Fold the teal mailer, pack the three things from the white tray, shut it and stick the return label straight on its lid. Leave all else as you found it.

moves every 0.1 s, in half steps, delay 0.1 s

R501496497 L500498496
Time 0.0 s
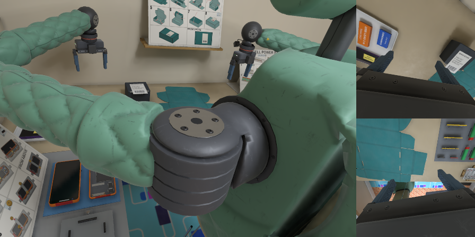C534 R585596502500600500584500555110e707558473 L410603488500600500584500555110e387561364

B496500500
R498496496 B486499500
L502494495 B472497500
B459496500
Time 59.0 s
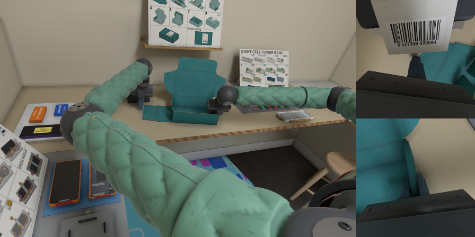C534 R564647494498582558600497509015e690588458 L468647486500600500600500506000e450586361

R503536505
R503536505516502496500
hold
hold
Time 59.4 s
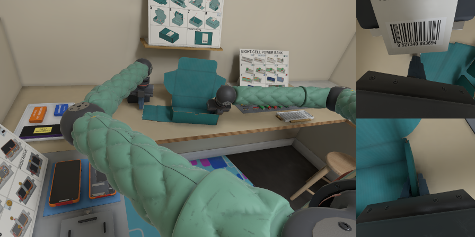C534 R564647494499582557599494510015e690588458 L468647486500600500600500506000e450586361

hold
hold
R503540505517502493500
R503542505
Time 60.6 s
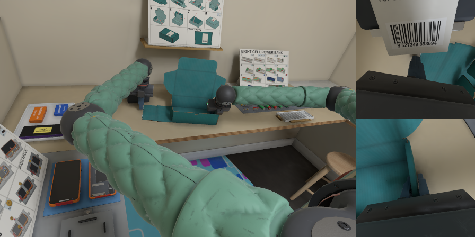C534 R564647494500582558599493510015e689587458 L468647486500600500600500506000e450586361

hold
R500520504514504502497
R497512504513504507500
R497502504511504508500
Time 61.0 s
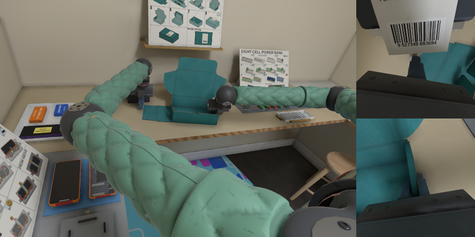C534 R564647495499581559599494510015e690587458 L468647486500600500600500506000e450586361

R499496503511502508495
R499500503510502506500
R500504500
R500508500
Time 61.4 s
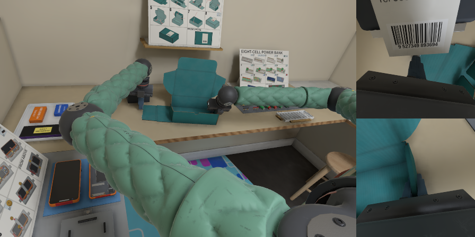C534 R563646495494580560600500509009e692588457 L468648487500600500600500506000e450586360

R500512500
hold
R502512499
hold
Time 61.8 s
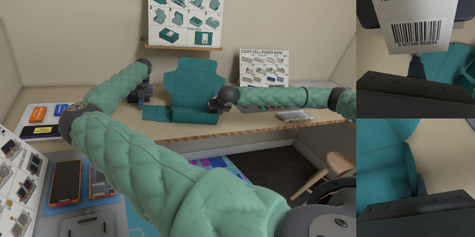C534 R563646495494580560600500509009e692588457 L468647486500600500600500506000e450586360

hold
L499506476500496500500
L497514456499494498500e484516477
L498516465e490512485
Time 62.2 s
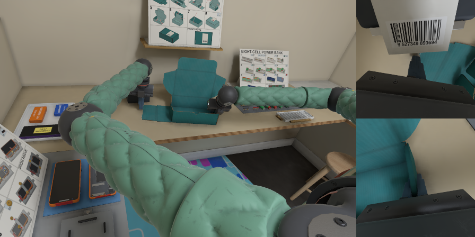C534 R563646495495580560600500509009e692588457 L468648485500600500600500507000e449586359

Re492506502 L502512487500498500500
L508506498
L509502500
L511502499
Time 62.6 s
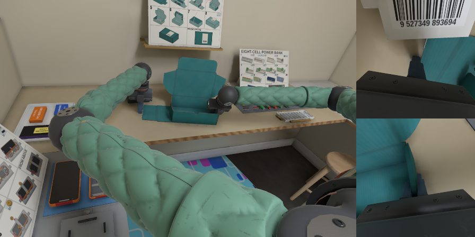C534 R564646495495580560600500508009e692587458 L468650481500600500600500509000e446587356

L511502499
L508496498
L505490497501500497500
L506482499501500488500
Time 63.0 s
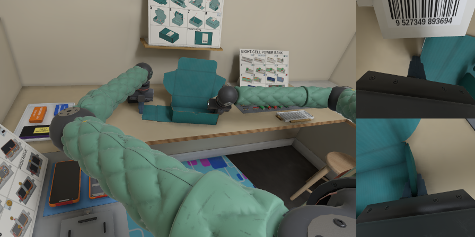C534 R563646495495580560600500508009e692587458 L469650481500600500600501509000e446587356

L508476498502500478500
L508474498502500474500
L511472499504500473500
L515468499504500473500
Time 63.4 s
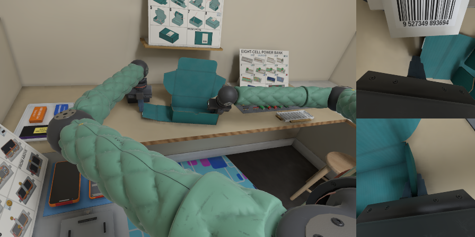C534 R564646495495580560600500508009e692587458 L470647481512599501599488510000e445588355

L520466499502500474500
L530466500502500474500
L542466503502500474500
L553472502503500471500
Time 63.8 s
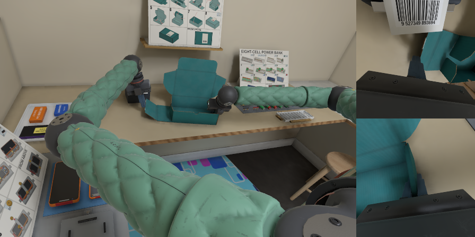C534 R564646495495580560600500508009e692587458 L472641481527596502596473509000e445590353

L556482503504500473500e519522515
L544506502501500481500
L528526501
L512544498499500507500
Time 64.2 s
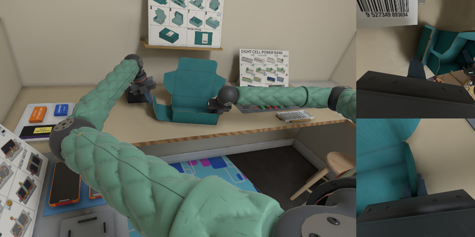C534 R564646495495580560600500508009e692587458 L483637482545589504589455508000e446594354

L501546497499500523500
L498544496497500533500
L499534498497500538500
L502522499497500538500
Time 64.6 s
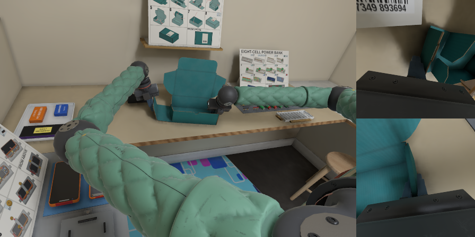C534 R564646495495580560600500508009e692587458 L485645482536593503593464509000e448595355

L504512498499500532500
L508506498499500521500
L511502499
L515502499
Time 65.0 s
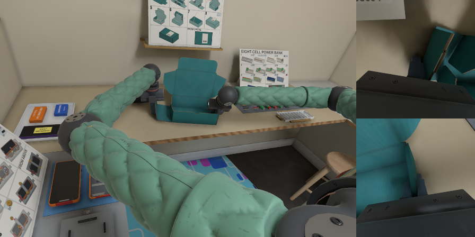C534 R564646495495580560600500508009e692587458 L485650482511599501599489509000e449592358

L515500499499500498500
L515498499500500491500
L511494499502500483500e507514501
L508488498503500476500e504514498
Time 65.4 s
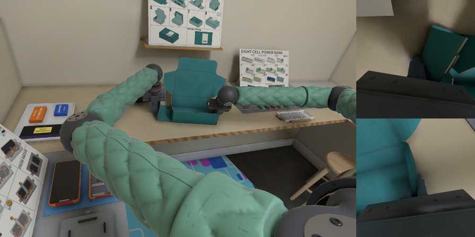C534 R564646495495580560600500508009e692587458 L487650483513599501599487510000e450592359

L511480499502500470500
L513474500504502464500
L518470500504500464510
L522470500503500462509
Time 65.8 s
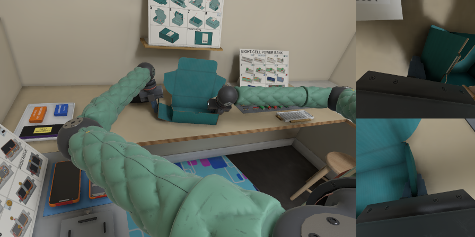C534 R564646495495580560600500508009e692587458 L489647483533594503594467509000e449595356

L527472500505500461530
L529482499505500461500
L522486500504500464500
L513492500501500477500
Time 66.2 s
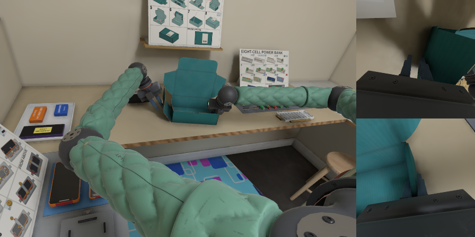C534 R564646495495580560600500508009e692587458 L494641483557582505581442507030e450602354

hold
hold
L501496497
hold
L499496498502500499500
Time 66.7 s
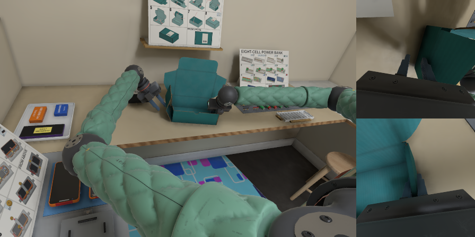C534 R564646495495580560600500508009e692587458 L496641483565576505575435507030e452605354

hold
hold
hold
L522488502503498496504
L537478506508496494500
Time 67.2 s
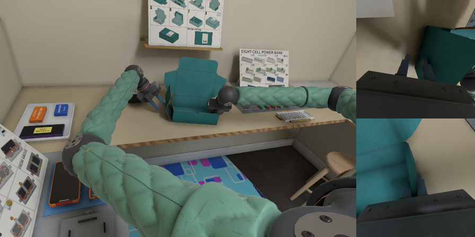C534 R564646495495580560600500508009e692587458 L495641483566575506575434507030e451605353

L534462505514490497500e497504495
L523454501517484502508
L536468499518482509500
L555494501518484513500
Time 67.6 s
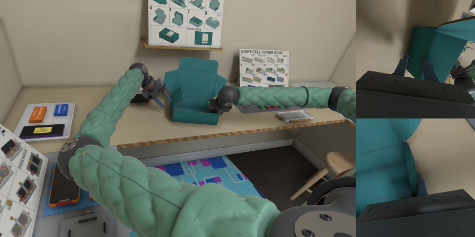C534 R564646495494580560600501508009e692587458 L502634485565574517574433506038e449606350

L548508502518486518500
L530512500518486522500
L511516499517486527500
L505520497517488532497
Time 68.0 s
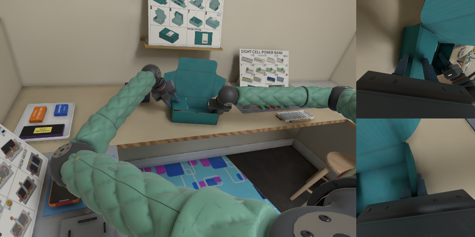C534 R564646495495580560600500509009e692587458 L510634485553578534581442506038e446607346

L504524503516492535500
L501524506516492535505e500488509
L502522512515494533500e506488515
L502524517515494533500e510490520
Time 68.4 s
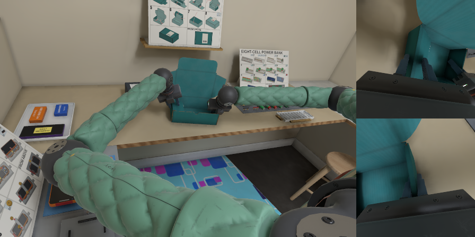C534 R564646495495580560600500508009e692587458 L510637486529583547593464507034e444604345

L502524517515496533500e515498519
L500526518517496532500e517504520
L499526516516498530500
L498524513513498529490
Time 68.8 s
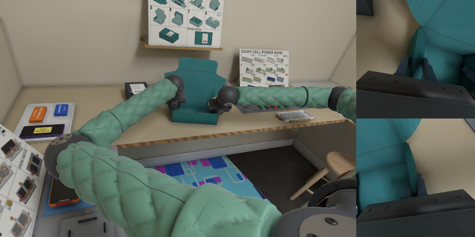C534 R564646495495580560600500508009e692587458 L511641489507582557599486507034e445602348

L493516508507500519500
L490506503504500507490
L488504499500500500490
L484504499500498500490
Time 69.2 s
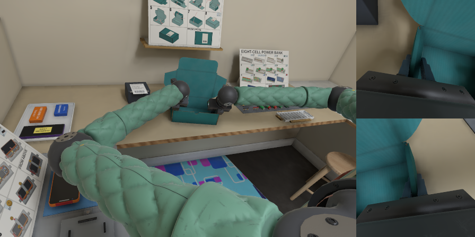C534 R564646495496580560600500507009e691587458 L510643491496578563600499507026e446602349

L486504498499498503490
L487504500499498503490
L487504500500498504490
L488504499498498505490
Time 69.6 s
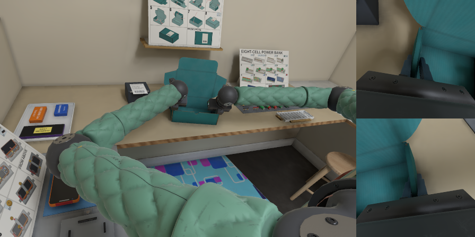C534 R564646495496580560600500507009e691587458 L509643491498578563600497507020e445602348

L489506501498498505491
L491506500498500505492
L491506500498500505493
L496506500500498504495
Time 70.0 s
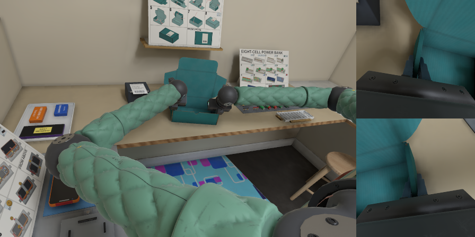C534 R564646495496580560600500507009e691587458 L508643491498577563600497507013e445602348

L497506499498498501495
hold
L497506499500500500500
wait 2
L499510503500500500507
L498512505
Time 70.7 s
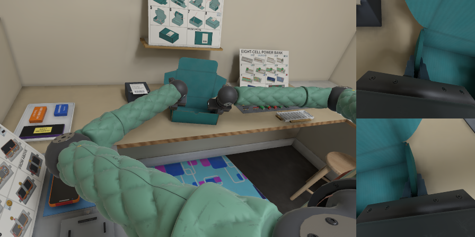C534 R564646495496580560600500507009e691587458 L508643491496578563600500507009e445601348

L498518505
L497522504
L499528503499500498500
L499536503
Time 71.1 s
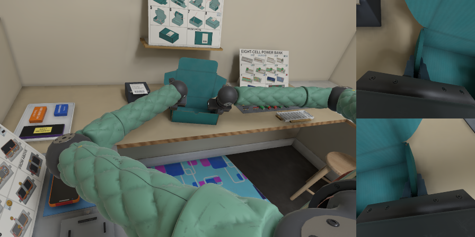C534 R564646495496580560600500507009e691587458 L508643491495577563600500507009e445602348

L499538503
L498540501
L499542503e510518502
L499546503503500501510
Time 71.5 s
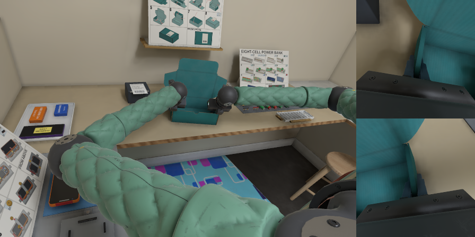C534 R564646495496580560600500507009e691587458 L508646491496579562600500507010e446603349

L497546504504500503503
L497546504503502505506
L494544505507500510500
L494544505511500512500
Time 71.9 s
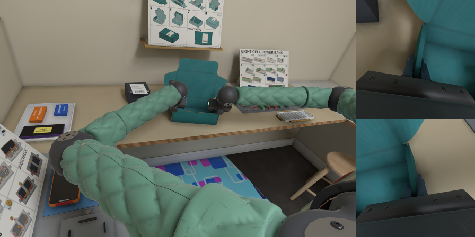C534 R564646495496580560600500507009e691587458 L508647491495580559600502506013e446601350

L494546505511498512500
L495546507512498510500
hold
L497544506
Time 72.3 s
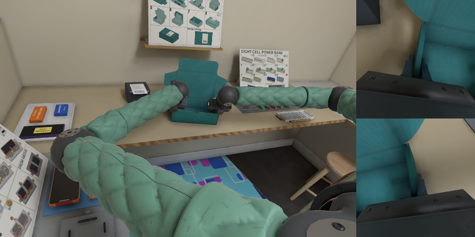C534 R564646495496580560600500507009e691587458 L507647491490581558600509505016e447600351

L497536506514496502500
L497526508514496497497
L499516507515496494500
L499506507514496493500
L499498507512496494500
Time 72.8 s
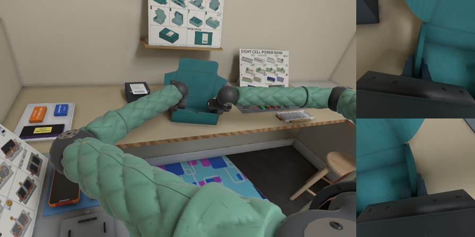C534 R564646495496580560600500507009e691587458 L508647491493581558600505505015e446601351

L498492505511498494500
L499492503509498495500
hold
hold
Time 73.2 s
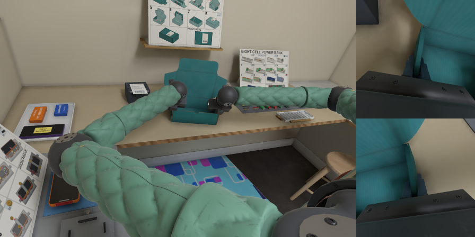C534 R564646495496580560600500507009e691587458 L508645492496579562600500506013e446602349

hold
R499510498507498501519 L497498499502500499515
hold
hold
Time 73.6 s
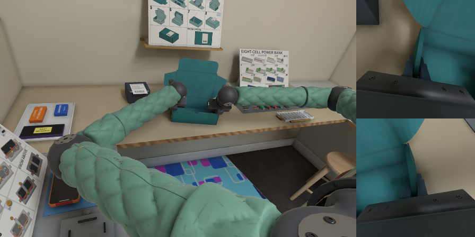C534 R564646495495580560600500508009e691587458 L508645492496578563600499507013e446603348

hold
hold
hold
R500496496 L501482493
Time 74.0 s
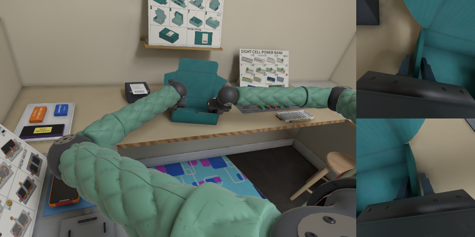C534 R564646495495579561600500508028e691587458 L508645492496578563600499507028e445603348

R502468490 L501454488e494476505
R502434486 L497426481
R501408481 L492410475
R505408484499498498500 L471420466497492499540
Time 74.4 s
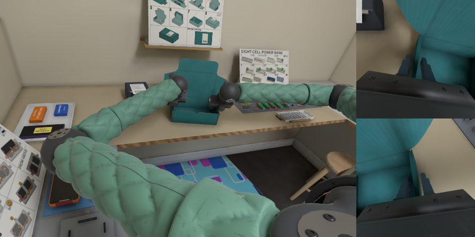C534 R564637493495578562600500509028e692585458 L507635489496578563600499507028e443598348

R512424494495492496500 L440450459494478492540e477482478
R517444502490484494516 L416480456492470489540e473494465
R521454509486476494500 L403494453491468487537e472500458
R526458511483472493500 L400498451491466487500e472502456
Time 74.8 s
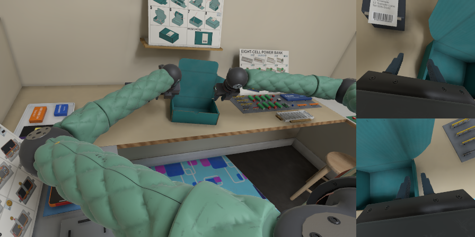C534 R566624492493581559599498515028e696577458 L496626482492580559598495520062e436593341

R531460511482470491500 L400496451492466489500e475504457
R529460512484472490500 L403496452492466489500e477502460
R528460515482472491500 L403496452492466489500e477498460
R530460514481470490500 L400498451492466489500
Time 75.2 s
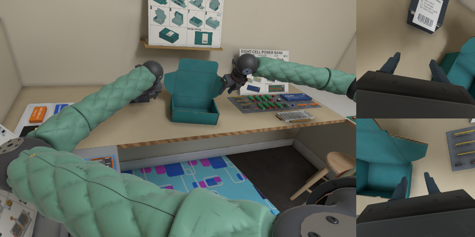C534 R572615495487588546593495536044e705571455 L475625472486585551589488544077e429593330

R530460514481470490500 L402496450491468487500
R531460511482472491500 L401498448491466487500
R532458513482472491500 L401498448491466487500e484496465
R533458512481472490500 L402498450492466489500e485490472
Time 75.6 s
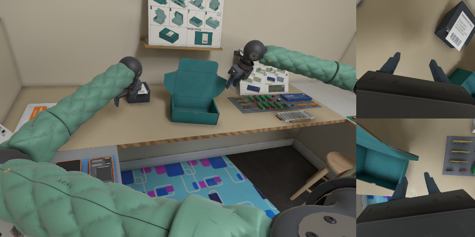C534 R579606499485595528581496558044e710566453 L451625461482590540571484568077e424592319

R533458512481470490500 L402494450492466489500
R532458513484472490500 L401496448491466487500
R529460512484474490500 L403496449491466487500
R522470507487480493500 L404496451492466489500e492492480
